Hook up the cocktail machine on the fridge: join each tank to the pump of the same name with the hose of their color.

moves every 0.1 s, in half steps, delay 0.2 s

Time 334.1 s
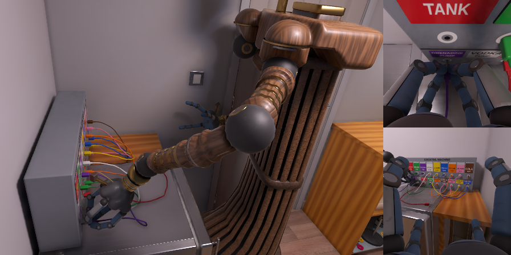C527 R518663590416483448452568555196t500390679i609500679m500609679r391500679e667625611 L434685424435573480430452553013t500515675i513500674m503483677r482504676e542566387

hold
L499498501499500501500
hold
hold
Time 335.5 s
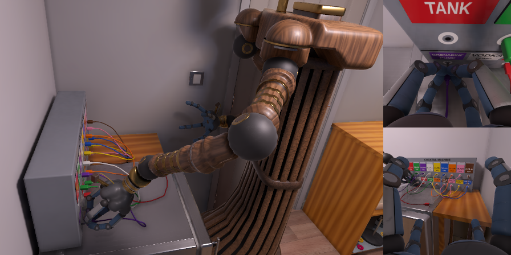C527 R518663590416483448452568555196t500390679i609500679m500609679r391500679e667625611 L433685423432571479432450553007t500511672i511500672m503484675r484505675e543571386

Lt500493496
hold
Lt500495497i489501493m497517490r516496490
Lt500498499i496500498m499506497r506499497
L499496501t500501500i501500500m500499500r499500500
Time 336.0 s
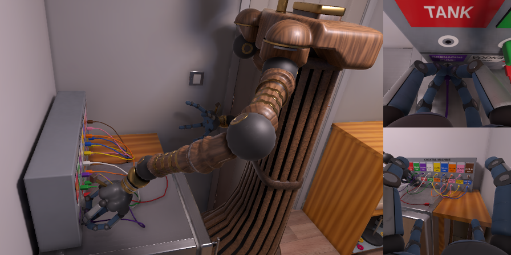C527 R518663590416483448452568555196t500390679i609500679m500609679r391500679e667625611 L432685423432570479432450553006t500510672i510499672m503484675r484505675e543571387

Lt500502500r499500500
L504496502t500499499i500501500m500502499r501500500
L521504508498502504500t500500499i500501500m500501499r501500500
L538510514497502508500t500509507i510501507m496495503r493494504
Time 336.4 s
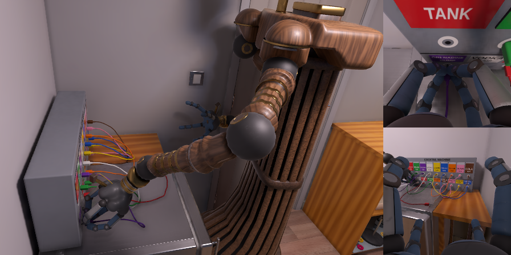C527 R518663590416483448452568555196t500390679i609500679m500609679r391500679e667625611 L432685423432571479432450553010t500512673i512498672m504482676r482505675e543570387

L548512515497502511500t500507507i507501507
L549510517497502511500t500507504i507501504m497498501r498495501
L531506512m499501499
L511502506t500498499i498500499m500505499r506500499
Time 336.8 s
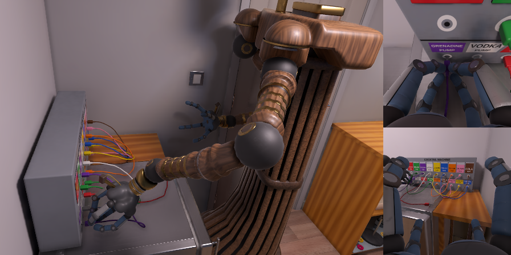C527 R518663590416483448452568555196t500390679i609500679m500609679r391500679e667625611 L438687425428567479435447555021t500519679i519500678m501479678r478501678e550576385

hold
L499498501t500496500i497500501m500502501r502500501
L490498498t500496501i497500501m500503501r503500501
L485498495t500496501i497500501m500503501r503500501
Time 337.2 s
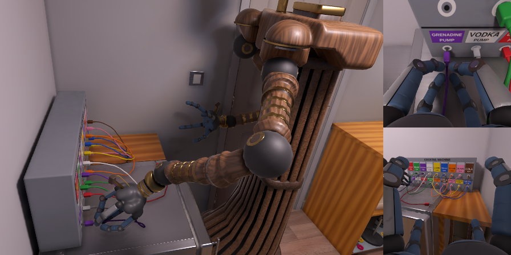C527 R518663590416483448452568555196t500390679i609500679m500609679r391500679e667625611 L442688426427564479437446556019t500520678i519500678m500481678r480500678e554580384

L482498495t500499500i499500500m500501500r501500500
L480496497t500498499i499501500m500504499r503500499
L476496492t500499499i499503500m500504498r503500498
L472496491e490504504
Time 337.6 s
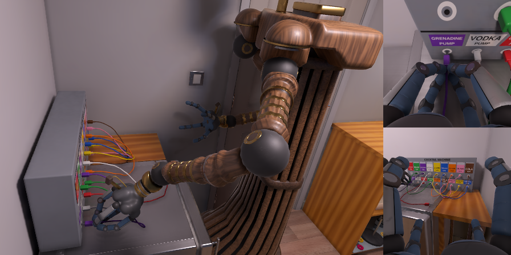C527 R518663590416483448452568555196t500390679i609500679m500609679r391500679e667625611 L440688425427565479437446555010t500513678i512497677m500484679r484500679e552579385

L468498489t500501501e490506504
L468500489e483498505
L478500491
hold
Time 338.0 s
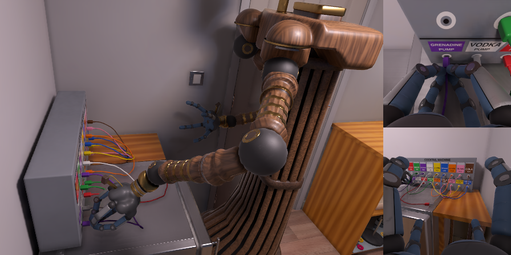C527 R518663590416483448452568555196t500390679i609500679m500609679r391500679e667626611 L436687425427565479437446555007t500511677i510494676m499485679r486500677e550580385

hold
hold
L503504497t500504501i504504502m502502498r500501500
L523504503t500509502i509504503m502497499r495501501
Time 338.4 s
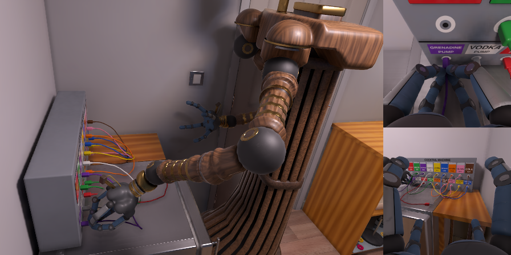C527 R518663590416483448452568555196t500390679i609500679m500609679r391500679e667625611 L435687425427565479437446555007t500510676i509493675m498484679r486499677e549579385

L530502508t500513502i514504503m502491500r489500501
L529494511t500512501i513503502m501489501r488500501
L528482512500504500500i509503501
L531474515500510500500
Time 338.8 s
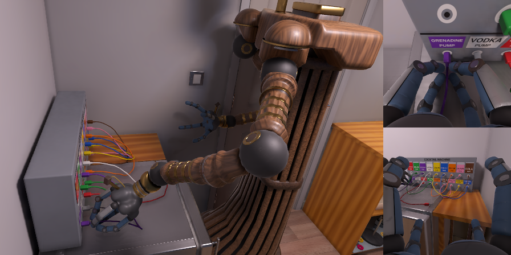C527 R517663590416483448452568556196t500390679i609500679m500609679r391500679e667626611 L439688425427565479437446555023t500522679i520498678m500479678r479500678e552580384

L542464527500518500500
L551454540500526500500
L554452557500530497500e536444485
L553456574500532497500e524450491
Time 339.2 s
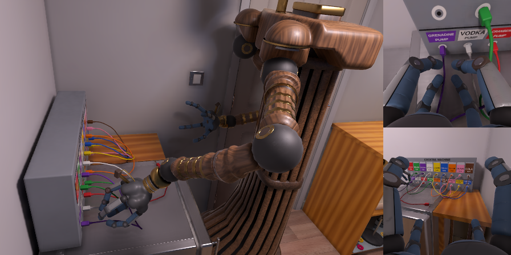C527 R518663590416483448452568555196t500390679i609500679m500609679r391500679e667625611 L448681430425564486443446562033t500527678i526500679m500474679r473500679e558574382

L550464585501534499500
L546470589501534499500
L543476592500534497500
L540480594500534497500
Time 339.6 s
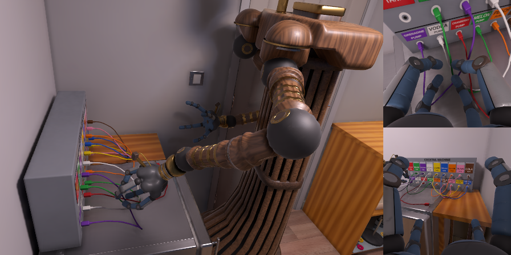C527 R518663590416483448452568555196t500390679i609500679m500609679r391500679e667626611 L459673447425566505459447574034t500527678i527500679m500474679r473500679e563563380

L537486597500534497500e474488508
L534488597501534499500t500503500i503500500m500496500r497500500e472492508
L534490597501534499500t500509500i509500500m500491500r491500500e460488510
L533494598500534497500t500513500i514500500m500486500r487500500e449492516
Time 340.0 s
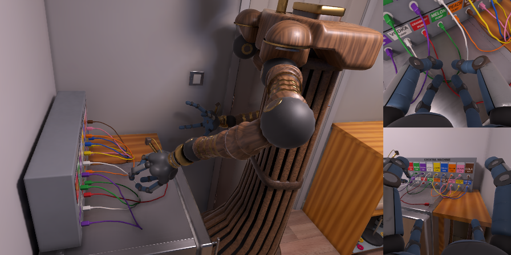C527 R518663590416483448452568555196t500390679i609500679m500609679r391500679e667626611 L468669468430567523478448582034t500527678i527500679m500473679r473500679e558558381

L531500600499534499500e439498520
L530502598499534499500e430500528
L529504600500532497500
L527510598500532497500
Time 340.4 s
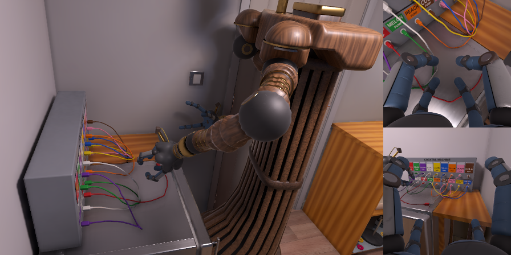C527 R518663590416483448452568555196t500390679i609500679m500609679r391500679e667626611 L475668490438568540499448586060t500540678i539500679m500461679r461500678e547556384

L527514598499534499500r499500500
L524522595499534499500
Re500498500 L518530585499530499500e425526549
L511534572499526499500
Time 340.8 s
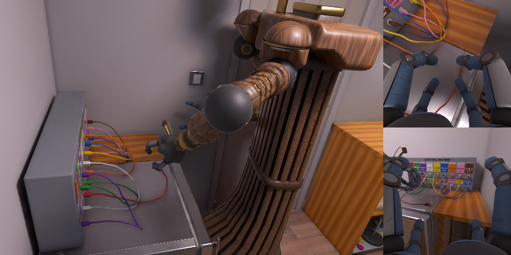C527 R518663590416483448452568555196t500390679i609500679m500609679r391500679e667626611 L481671510449569552517449584062t500540678i541500679m500459679r460500679e529558393

L504532548499520499500
L501526527501512499500
L500512511501506499500
L500502503
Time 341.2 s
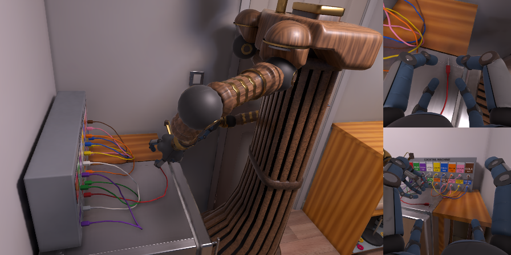C527 R518663590416483448452568555196t500390679i609500679m500609679r391500679e667626611 L483679526462570561534450579062t500540678i541500679m500459679r459500679e514563403

hold
hold
L495506513t500495500i495500500m500505500r505500500
L489516524t500490500i489500500m500511500r511500500
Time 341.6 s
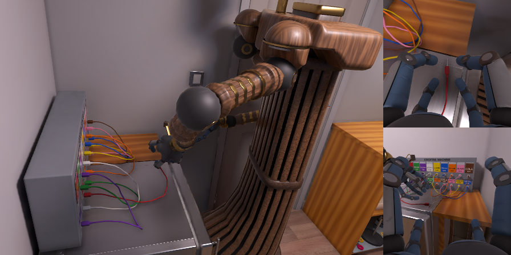C527 R518663590416483448452568555196t500390679i609500679m500609679r391500679e667626611 L483680527463570562535449578062t500540678i541500679m500459679r459500679e513564404

L487530529499500501500t500498500i496500499m500504499r504500499
L487538527t500500501i499500500m500501500r501500500
L494542517t500497500i497500500m500504500r503500500
L500538506t500496499i496500499m500504499r504500499
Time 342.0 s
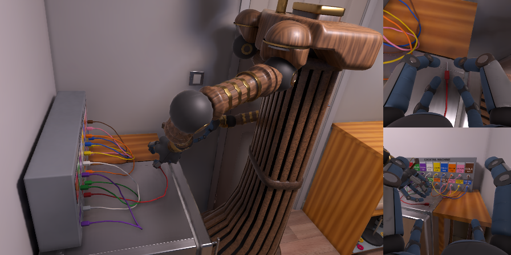C527 R518663590416483448452568555196t500390679i609500679m500609679r391500679e667626611 L481685532463570562536449579049t500535679i534500678m500466678r466500678e509568408

L503530500t500498500i499500500m500501500r501500500
L503520500t500495500i495500500m500504500r505500500e511526495
L501514499t500490501i490500501m500510501r510500501e511520495
L501510499t500488500i489500500m500511500r511500500e504510499
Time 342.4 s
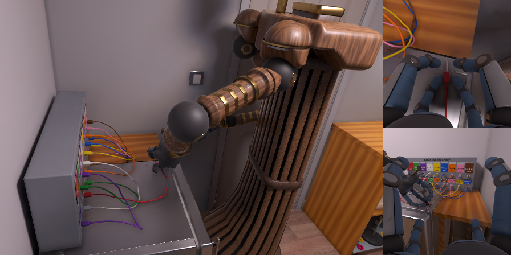C527 R518663590416483448452568555196t500390679i609500679m500609679r391500679e667626611 L480693533463570562536449579044t500532679i532500678m500468678r468500678e508577410

L504508499t500488500i487500500m500512500r512500500e503508500
L504506499t500497498i496500498m500504498r504500498e503504497
Lt500497497i494500496m499506496r506499496e501502499
L501500499t500497496i493500494m498508494r508498494
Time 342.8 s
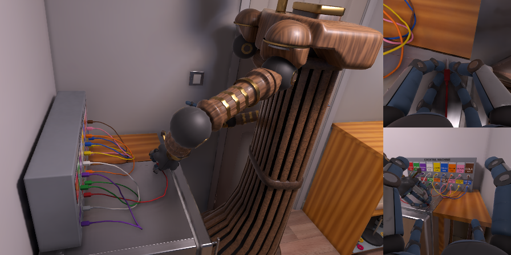C527 R518663590416483448452568555196t500390679i609500679m500609679r391500679e667625611 L480695533463570561536449579021t500519679i521500679m501479679r479501679e510580409

hold
Li496500498
L503492500t500499500r506497497
L503484500
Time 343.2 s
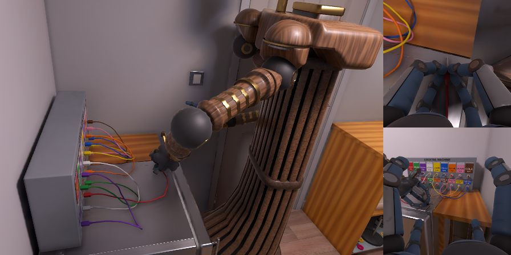C527 R518663590416483448452568555196t500390679i609500679m500609679r391500679e667625611 L480696532463570561535450579013t500515675i513500673m503482676r482503676e510580409

L504472499
L507464496
L507458493
L506456492
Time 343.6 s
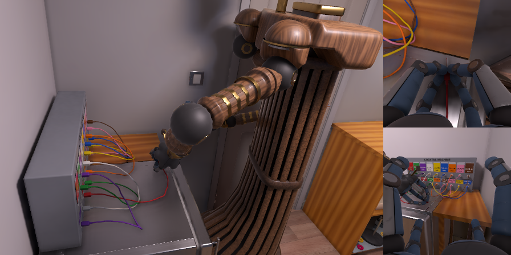C527 R518663590416483448452568555196t500390679i609500679m500609679r391500679e667625611 L481691531463570561536450579013t500514675i512500674m503482676r482503676e510577409

L506464494
L504478499
L503490500
hold
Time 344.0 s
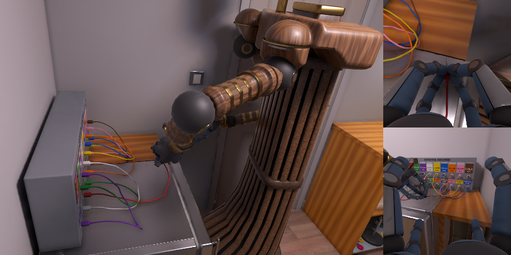C527 R518663590416483448452568555196t500390679i609500679m500609679r391500679e667625611 L482683530463570561535450579013t500514675i512500674m503482676r482503676e510568407

L501498501
hold
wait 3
L509490489500494500500
L515480472500488500500
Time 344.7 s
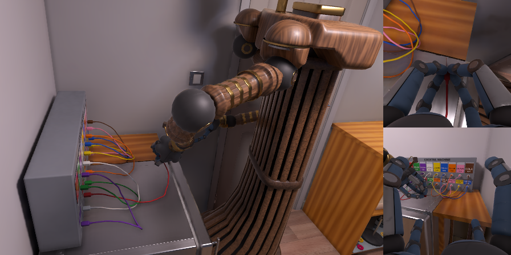C527 R518663590416483448452568555196t500390679i609500679m500609679r391500679e667625611 L482683530463570561535450579013t500514675i512500674m503482676r482503676e510567407

L521474447500482500500
L525472424500476500500e579486441
L522472410500470500500e594482436
L518472403499468499500e602478439
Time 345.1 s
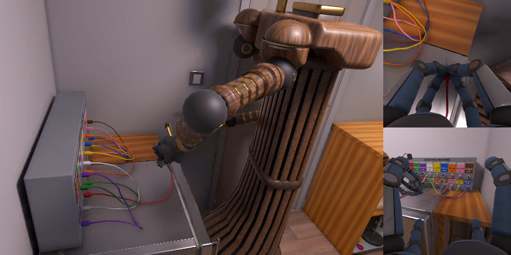C527 R518663590416483448452568555196t500390679i609500679m500609679r391500679e667625611 L485678520457570557526449582013t500514675i512500674m503482676r482503676e517565401

L510474400499468499500
L503476398499468499500
L496474399499468499500
L490476402499468501500e588468471
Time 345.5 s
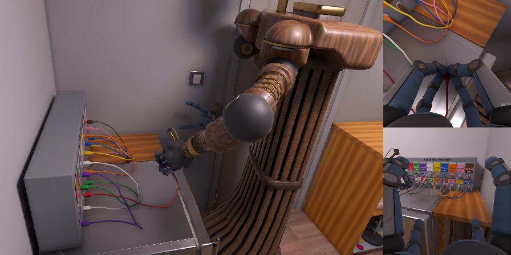C527 R518663590416483448452568555196t500390679i609500679m500609679r391500679e667626611 L487673500446570546508450586013t500514675i512500674m503482676r482503676e539560387

L481476402499468501500e580470479
L473478402499466499500e558466489
L464478404499466499500
L459480407499468499500
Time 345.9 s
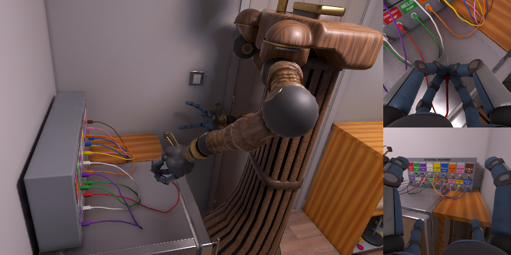C527 R518663590416483448452568555196t500390679i609500679m500609679r391500679e667626611 L484667474436571529484450585013t500514675i512500674m503482676r482503676e558551381

L450482410499468499500
L444482415499468501500
L437482419499466501500e489484505
L431484425499466499500e474484508
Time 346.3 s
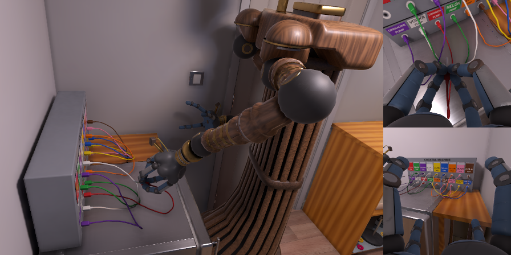C527 R518663590416483448452568555196t500390679i609500679m500609679r391500679e667626611 L473663452432572512462451578013t500514675i512500674m503482676r482504676e564542381

L424486432499468499500e453482514
L418488437499468499500e444486517
L418490448499470499500e439494520
L426494460500472500500e437498521
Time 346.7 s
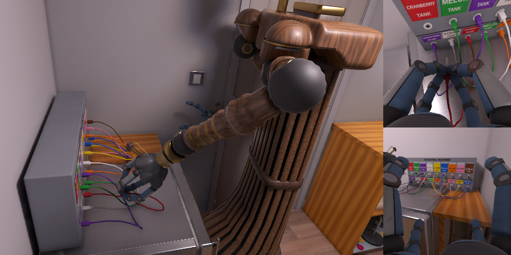C527 R518663590416483448452568555196t500390679i609500679m500609679r391500679e667625611 L457660435431573495443451566013t500514675i512500674m503482676r483504676e558538383

L443494474499480501500e449500518
L464496488497488500500e467502512
L485496495497494500500e481502507
hold
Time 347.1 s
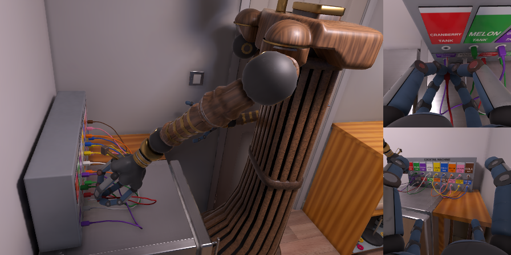C527 R518663590416483448452568555196t500390679i609500679m500609679r391500679e667625611 L443660426434573484433451555013t500514675i512500674m503482676r483504676e546537387

hold
hold
L501498504
hold
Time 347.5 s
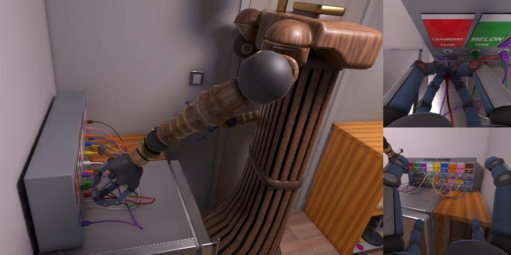C527 R518663590416483448452568555196t500390679i609500679m500609679r391500679e667625611 L441659425434573482431452554013t500514675i512500674m503482676r483504676e544537388

L501496504
L501496504
hold
hold
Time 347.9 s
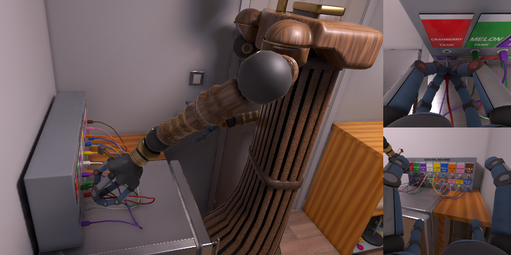C527 R518663590416483448452568555196t500390679i609500679m500609679r391500679e667625611 L441659426434573482431452554013t500514675i512500674m503482676r483504676e543537388

L503498503
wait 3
L493496498503498492500e494490506
L483494497505496485500e481480512
L479492498503498489500e483484511
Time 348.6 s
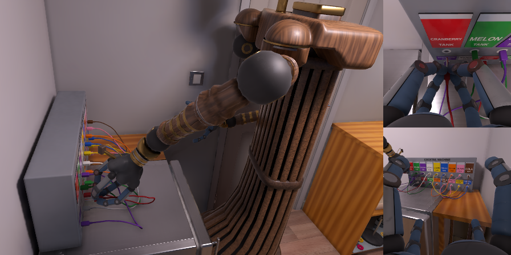C527 R518663590416483448452568555196t500390679i609500679m500609679r391500679e667625611 L441660426435574482431452554013t500514675i512500674m503482676r483504676e543537388

L482496495500500494500e489502505
L489504497e504522493
L493508498500500503500e510536488
L493508498497500511500e519548482
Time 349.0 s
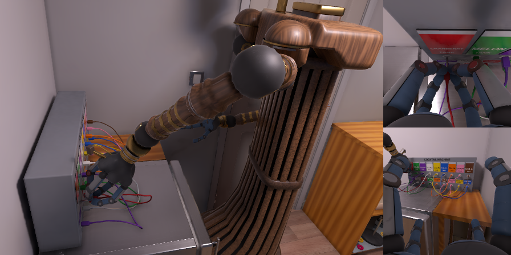C527 R518663590416483448452568555196t500390679i609500679m500609679r391500679e667626611 L436659424441579482427457552013t500514675i512500674m503482676r483504676e540535390

L492502500495500515500
L492500500497500514500
L494498500497500511500
L499498501
